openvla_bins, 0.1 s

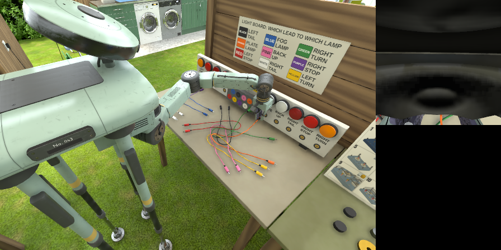R 414 -48 1031, 22 60 77, 59 54 -59, 13. Base. Camera 1559, -1 -73 -68

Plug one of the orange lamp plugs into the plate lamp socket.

129 127 129 130 130 125 0 128 128 128
